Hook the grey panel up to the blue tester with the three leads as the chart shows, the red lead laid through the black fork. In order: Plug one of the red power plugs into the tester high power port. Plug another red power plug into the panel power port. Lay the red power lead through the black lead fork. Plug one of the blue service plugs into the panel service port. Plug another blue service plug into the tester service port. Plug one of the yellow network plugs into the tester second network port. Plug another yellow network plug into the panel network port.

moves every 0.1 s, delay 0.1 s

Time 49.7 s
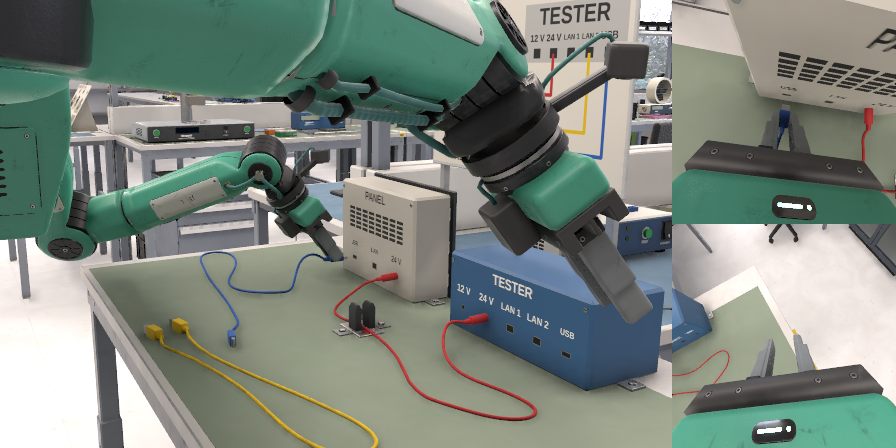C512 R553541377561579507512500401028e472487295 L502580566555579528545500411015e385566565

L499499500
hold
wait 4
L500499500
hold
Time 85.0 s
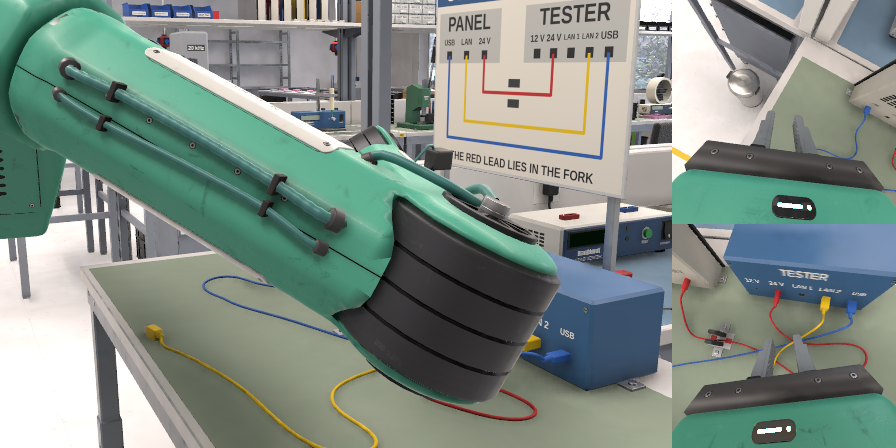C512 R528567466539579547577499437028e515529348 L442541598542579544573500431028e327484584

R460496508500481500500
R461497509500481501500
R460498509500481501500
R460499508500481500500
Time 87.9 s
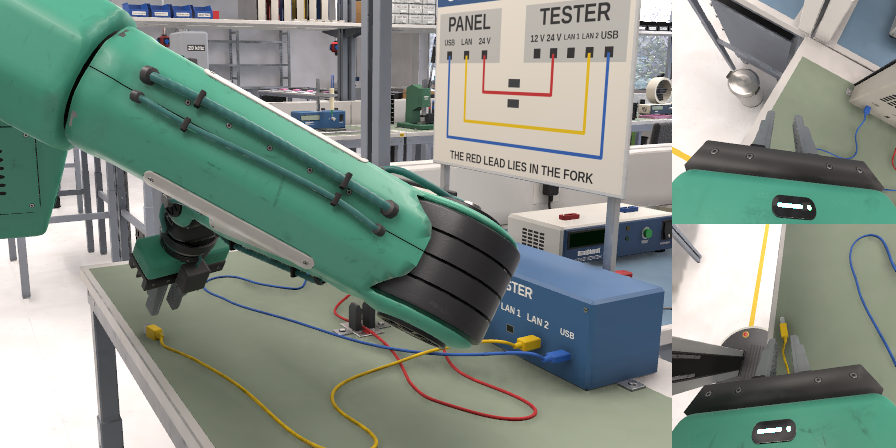C512 R442579488467578553576489564020e517541388 L442541598542579544573500431028e327484584

R485513509509500490500
R489509507507501493500
R492506504505501495500
R496508501
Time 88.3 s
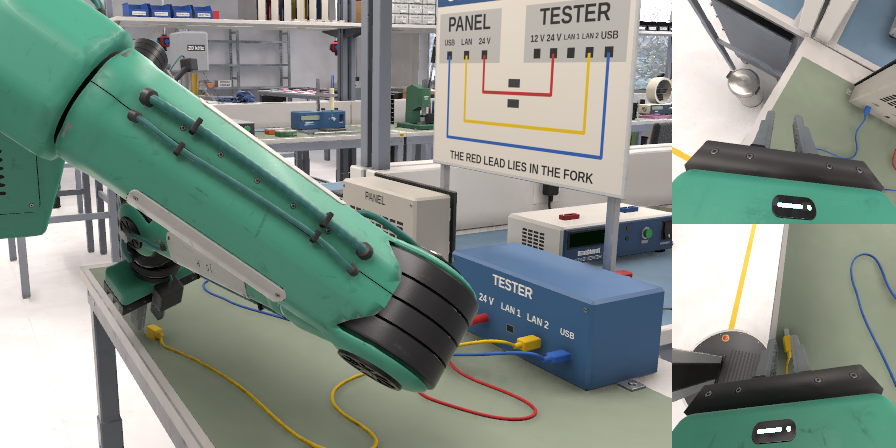C512 R436584492478576561574472561020e511549391 L442541598542579544573500431028e327484584

R499510500
R502508501
R505505503
R507505505498500501500e506493505
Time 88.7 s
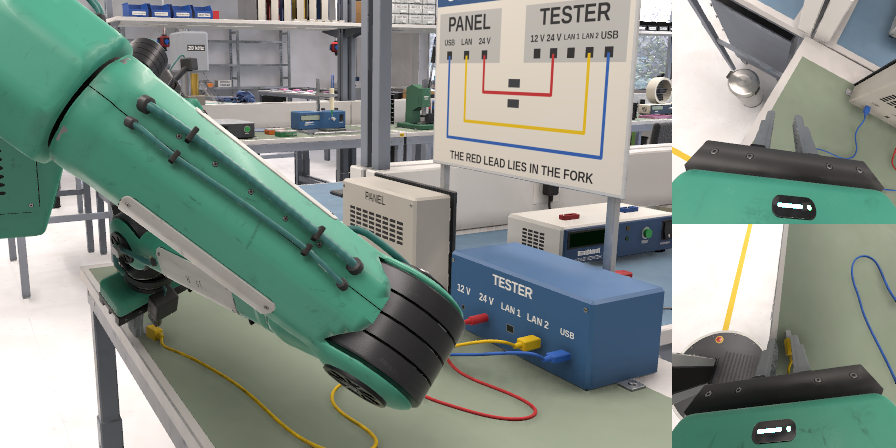C512 R436586492478575563573471561020e510550390 L442540598542579545573500431028e327484584

R508507505496500503500
R506507502492500507500
R503506499489500512500
R503501499488500514500
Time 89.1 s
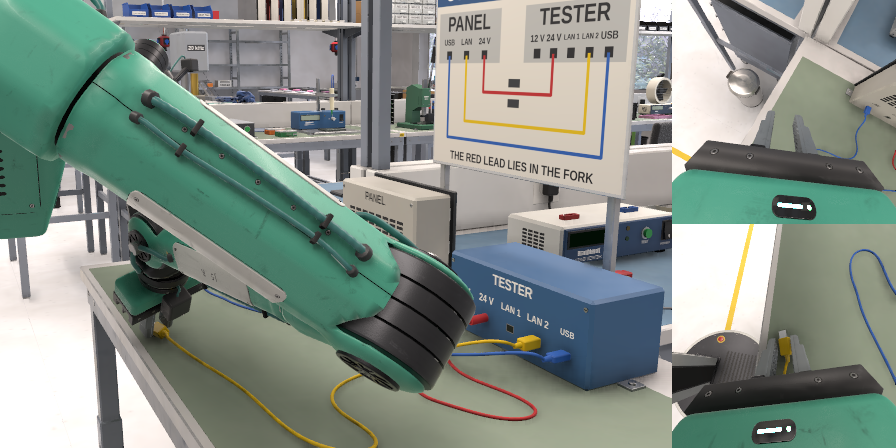C512 R439588494473577557575480563020e514546392 L442541599542579544573500431028e327484584

R503500499489500513500
R502499499493500508500
hold
hold
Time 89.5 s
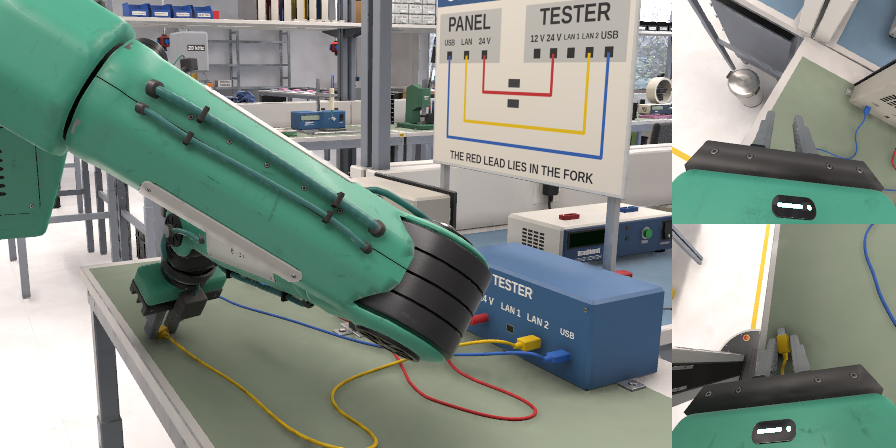C512 R440589494461579547577500564020e516542394 L442541599542579544573500431028e327484584

hold
hold
R500500499500500500480
hold
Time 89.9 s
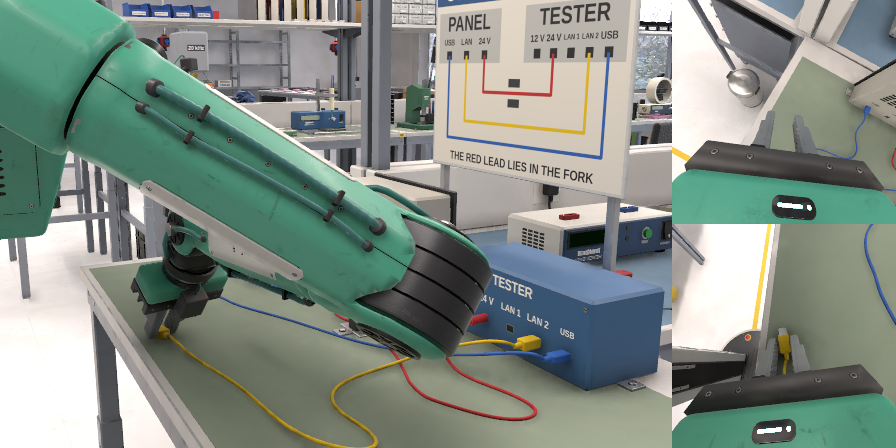C512 R440589494461579547577500564020e516542394 L442541598542579544573500431028e327484584

hold
hold
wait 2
R499487499e505492504
R500475500500501500500e507487506
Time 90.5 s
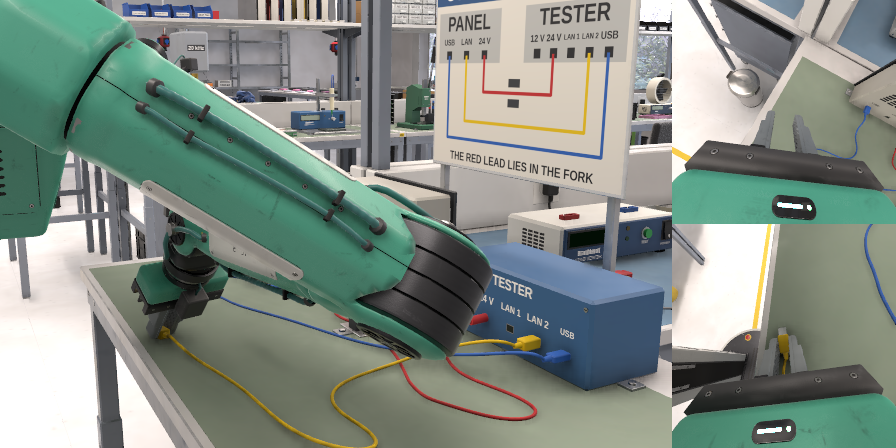C512 R440587494461579547577500564015e517541394 L442541598542579544573500431028e327484584

R507469506500506500500e506489506
R513472512500512500500e503495506
R519483517500516500500e499502505
R521493520501519500500e494508504
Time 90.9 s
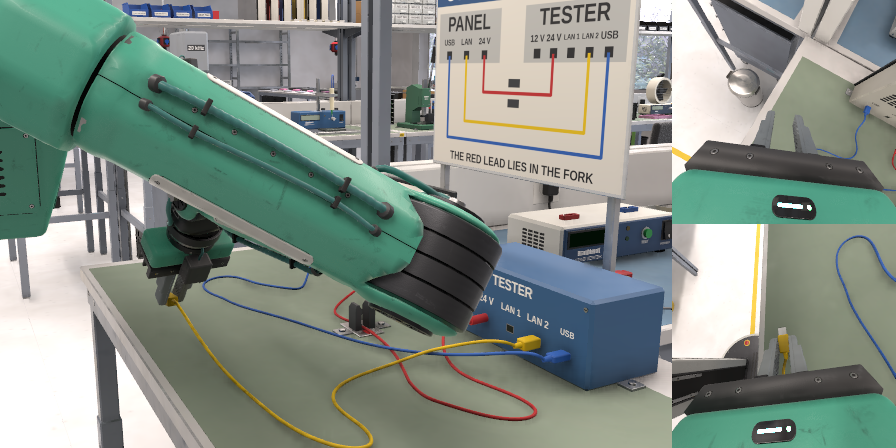C512 R447576500470579553587501549015e518539397 L442541598542579544573500431028e327484584

R522499521501520500500
R523499521500520499500
R523499520500520499500
R523499520500520499500
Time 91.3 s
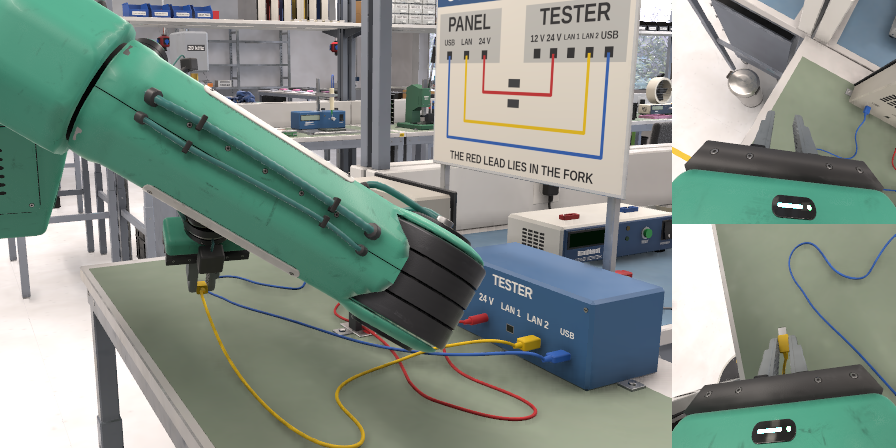C512 R456576508485579559597500525015e515543399 L442541598542579544573500431028e327484584

R523499519501520500500
R523499519501520500500
R523499519500520500500
R523499519500520499500e491506519
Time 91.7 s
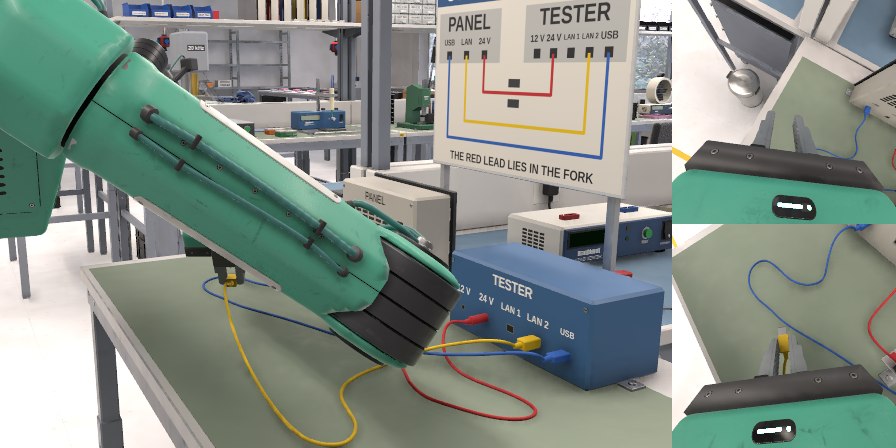C512 R466576517503579561600500495015e510548405 L442541598542579544573500431028e327484584

R523499519500520499500e491505520
R523499518500520499500e490505520
R523499518500520500500e489505521
R522498518501520500500
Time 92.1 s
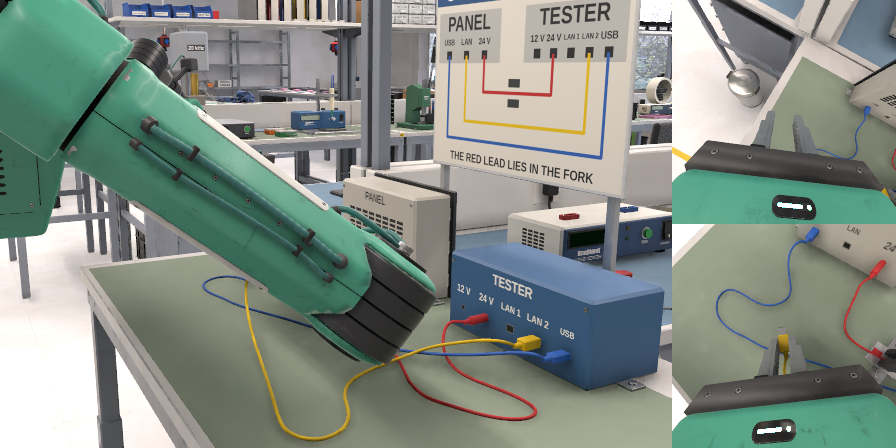C512 R476576525521579557594500466015e506550413 L442541598542579544573500431028e327484584

R522498517501519500500e492498523
R522499517500520500500e500486526
R523499517500520499500e506475530
R523499517500520499500e507470531
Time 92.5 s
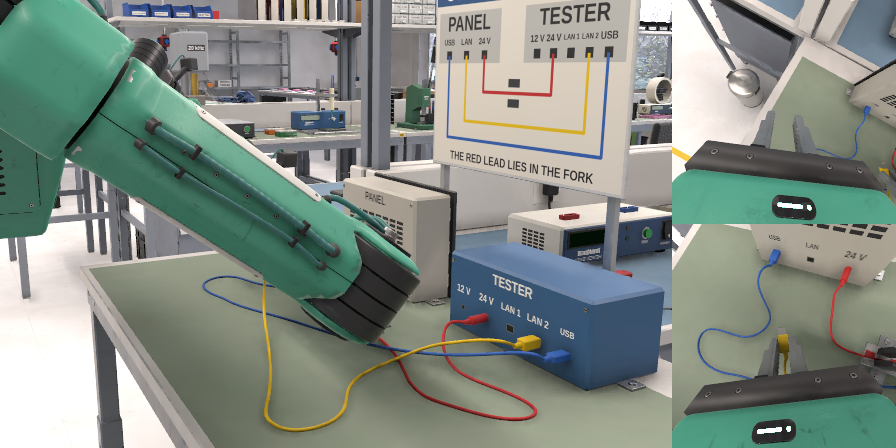C512 R486576533537579549580500440015e505545424 L442541598542579544573500431028e327484584

R522499517500519500500e505470531
R521499516500519500500e502470531
R522498516500520500500e499469532
R522499516500519500500e496470531
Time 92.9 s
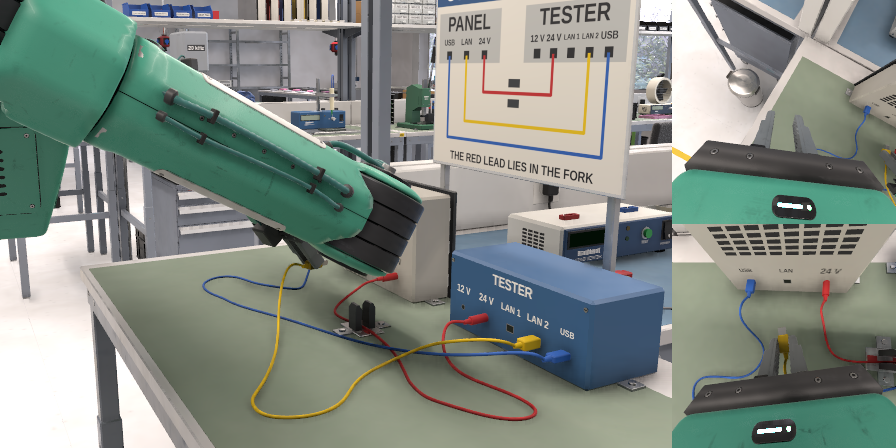C512 R497576542551579535556500417015e507533436 L442541598542579545573500431028e327484584

R525505517500515500500e496471528
R527510516500510500500e496475523
R525511513500505500500e495487515
R518509508500502500500e495497508
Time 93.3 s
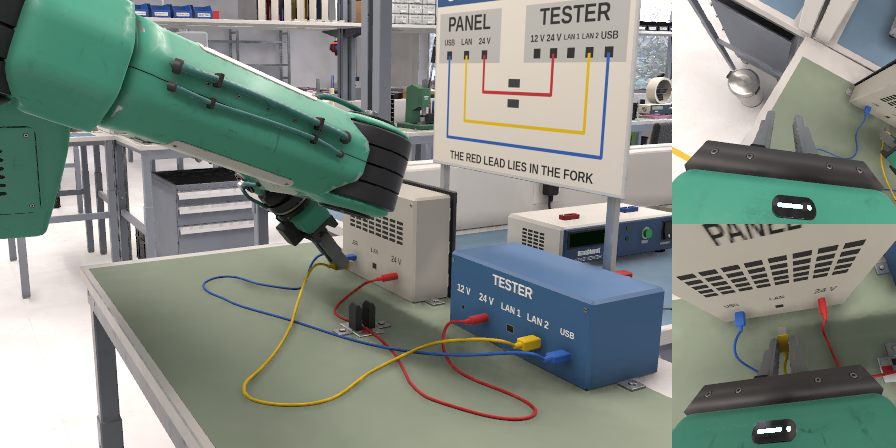C512 R507580548555579527545499411015e505523446 L442541599542579544573500431028e327484584

R509505503
hold
hold
hold
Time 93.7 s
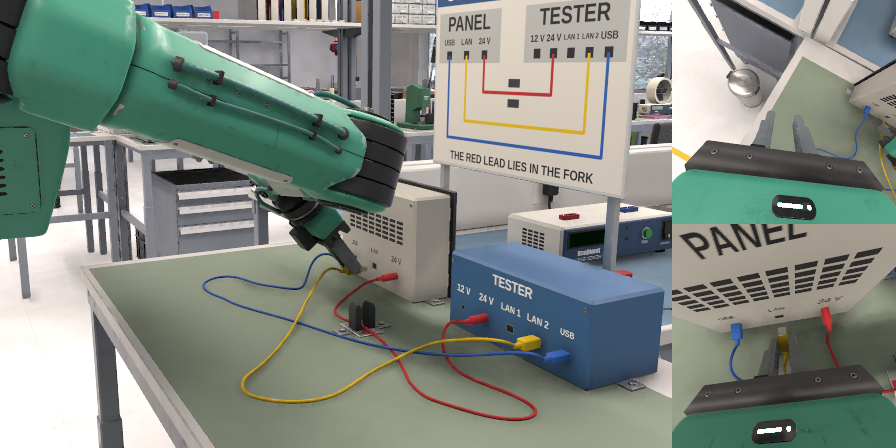C512 R510581549555579527545499411015e505523446 L442541598542579544573500431028e327484584

R505499503501500500500
R510498506
R509498505
R506498503
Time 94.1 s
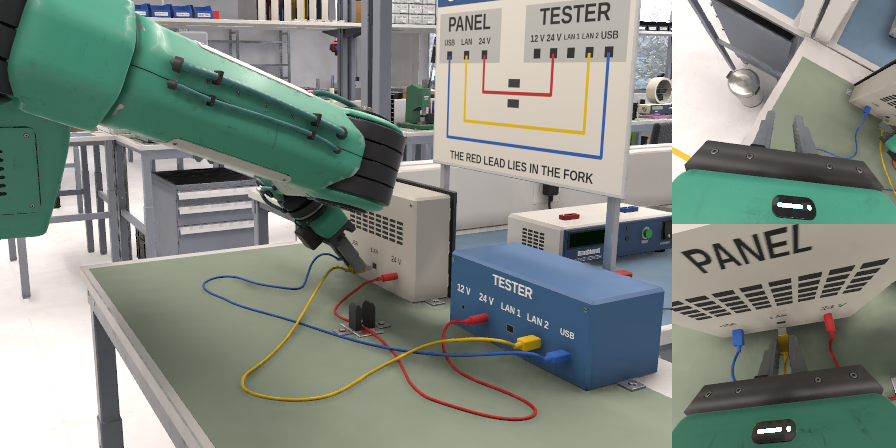C512 R513581551555579528545500411015e504523447 L442541599542579544573500431028e327484584

R507498503
R508499503
R509499504
R508500504
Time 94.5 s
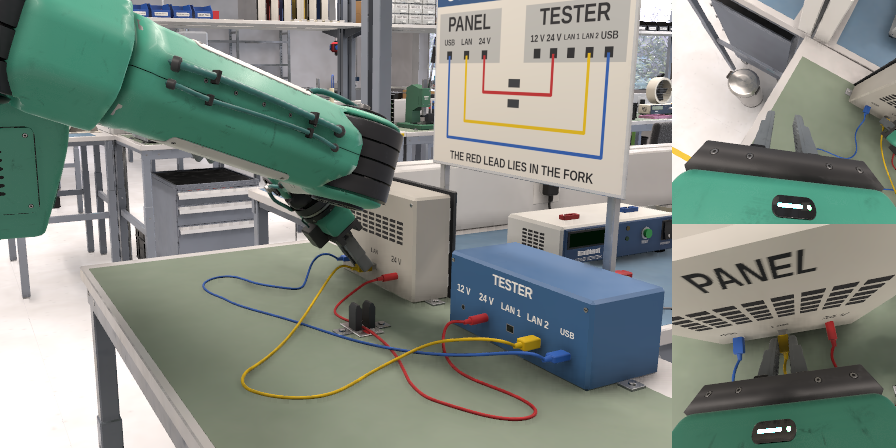C512 R515581552555579527545500410015e504522448 L442540598542579545573500431028e327484584

R508500504
R509500504
R508500504
hold
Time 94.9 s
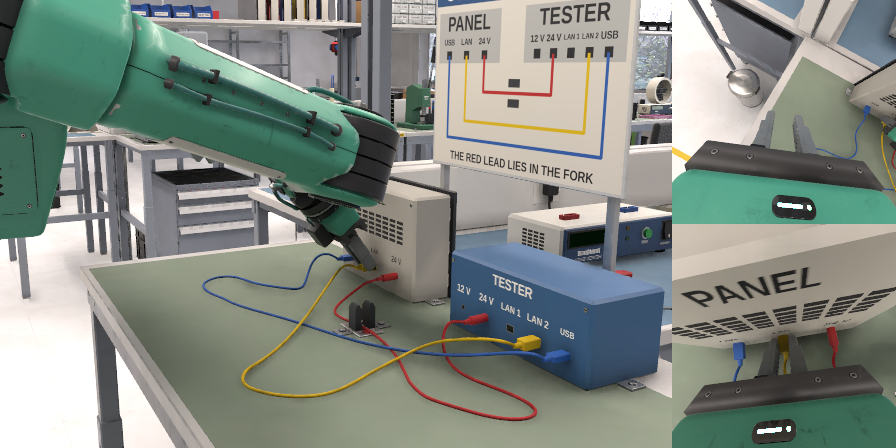C512 R516581553555579527544500410015e503522448 L441540598542579544573500431028e327484584

R501500500
R498499498
R497499498
hold
hold
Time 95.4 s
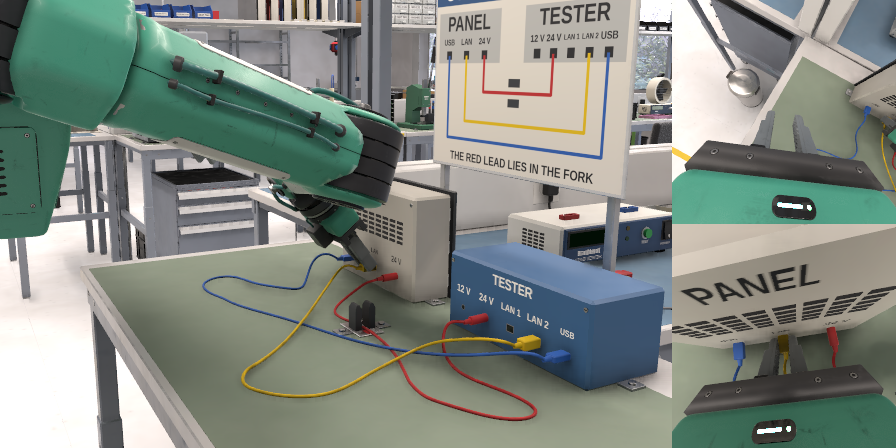C512 R516581553555579528545500410015e504522448 L442541599542579544573500431028e327484584

hold
R497499498500500501521
hold
hold
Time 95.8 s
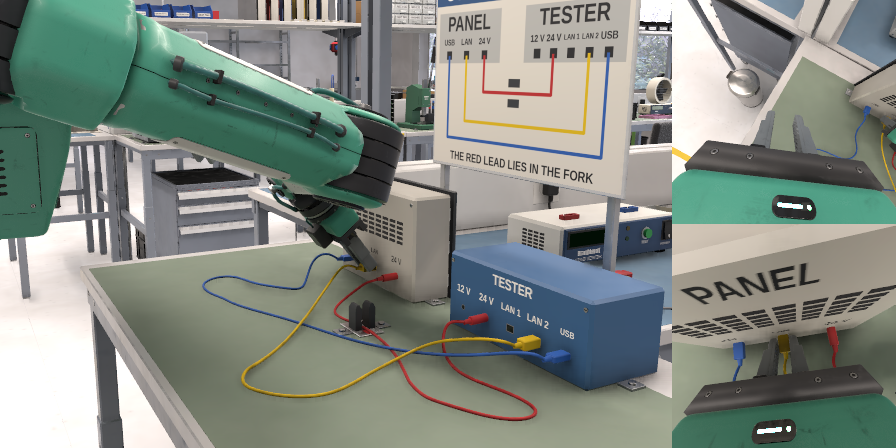C512 R516581553555579528545500411035e504522448 L442541599542579544573500431028e326484584

hold
R499497498
R494490496
R488481493
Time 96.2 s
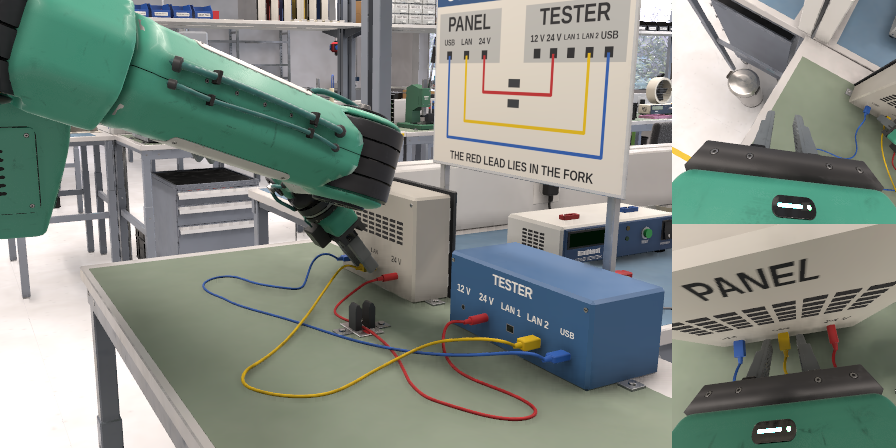C512 R515581553555579528545500411036e504522447 L442541599542579544573500431028e327484584

R480471488
R474464485
R472459484
R472458484
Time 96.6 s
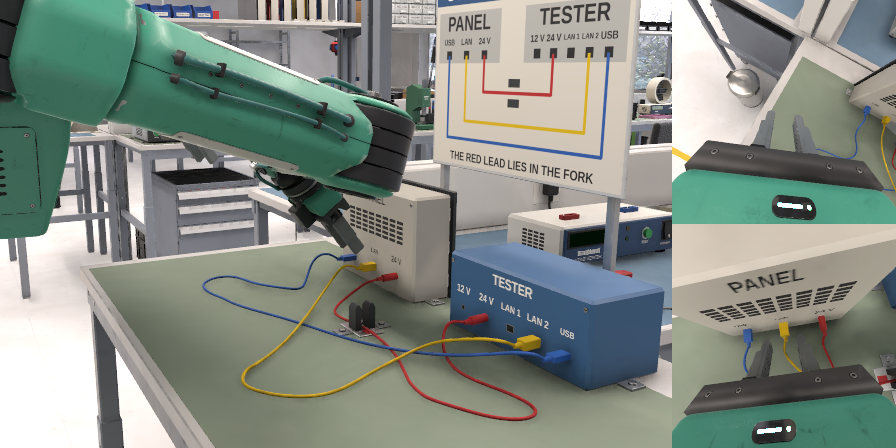C512 R506568548555579528545501411036e508517446 L442541598542579544573500431028e327484584

R472459484499500499500
R473462485e503475506
R479469488e504470505
R486479491e502478504
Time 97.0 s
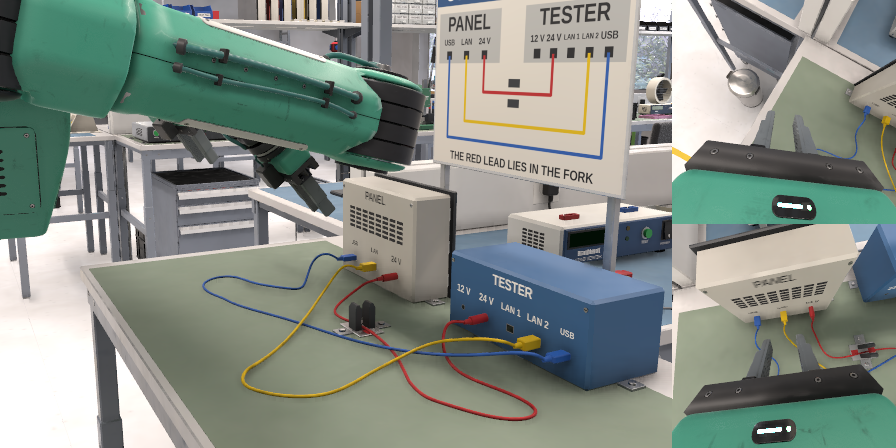C512 R495551542555578528545500411036e510507446 L442541598542579544573500431028e327484584

R493489495
hold
hold
hold
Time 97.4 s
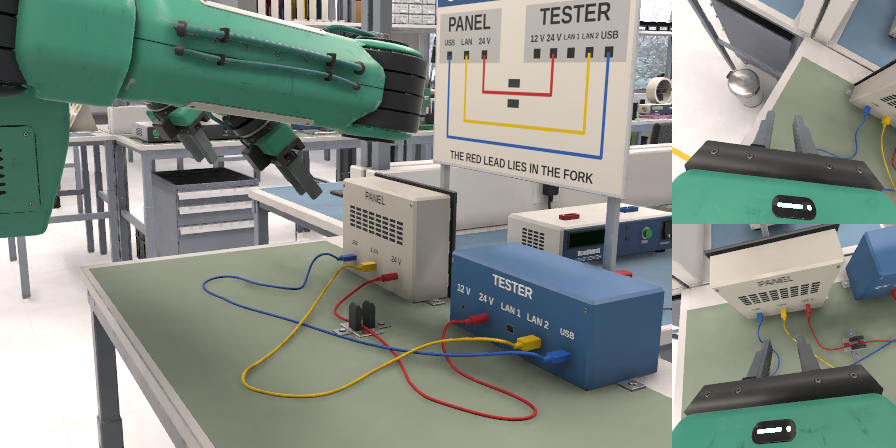C512 R492548541555579527545500411036e510504447 L442541598542579544573500431028e327484584

R499499498
hold
hold
hold
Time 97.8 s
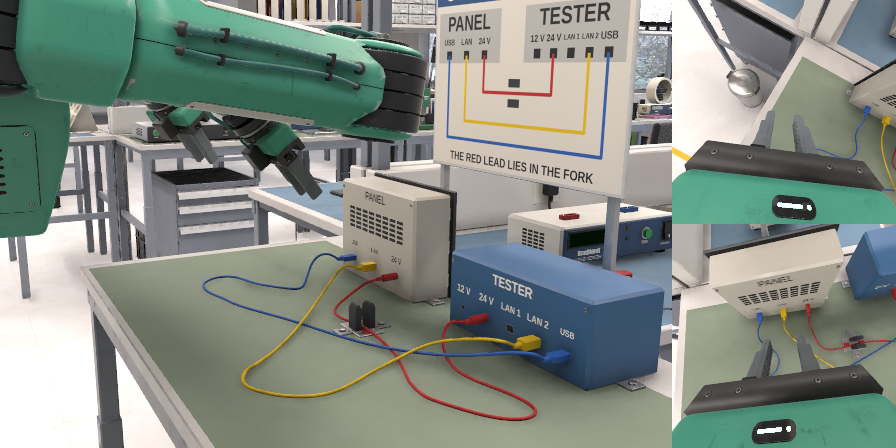C512 R492548541555579527545500411036e510504447 L442541598542579544573500431028e327484584

hold
hold
hold
hold
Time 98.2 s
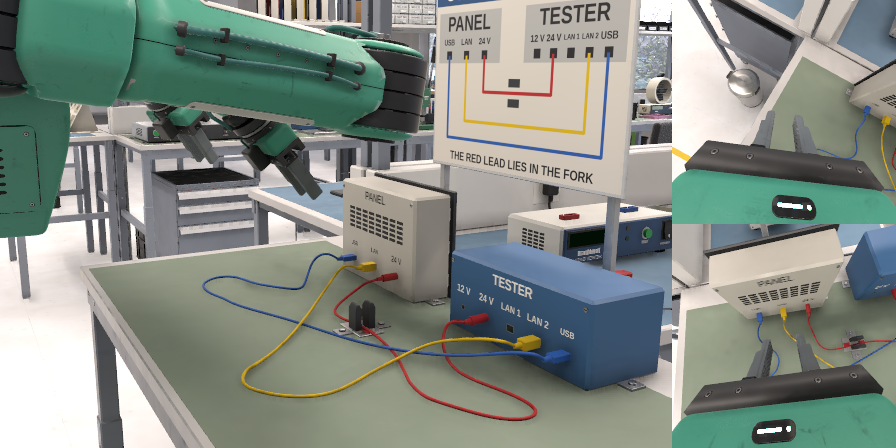C512 R492548541555579527545500411036e510504447 L442541598542579544573500431028e327484584

hold
hold
hold
hold
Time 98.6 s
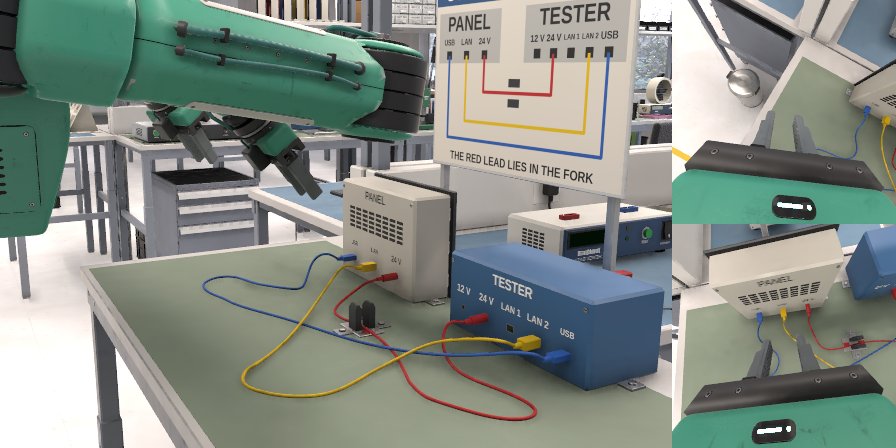C512 R492548541555579527545500411036e510504447 L442541598542579544573500431028e327484584

done
